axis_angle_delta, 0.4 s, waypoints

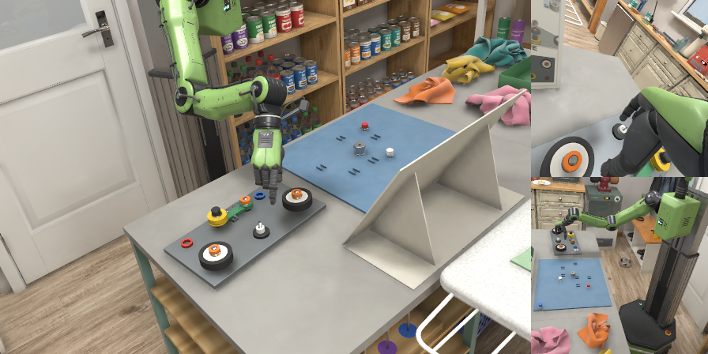R 555 -513 99, 0 0 -100, 34 -94 0, 48, tips 15 4 124, 15 90 126, 7 43 74, -10 40 66. Base. Camera 1098 -1326 760, -48 69 -54, 85 51 -12

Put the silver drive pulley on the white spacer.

position: 1.6 9.3 0.0; rotation: 0.00 0.00 1.00 17.2; gripper: 2.9; thumb: 0.0 1.2 0.0; index: 0.0 -1.0 0.0; middle: 0.0 0.0 0.0; ring: 0.0 0.0 0.0
base: 0.0 0.0 0.0
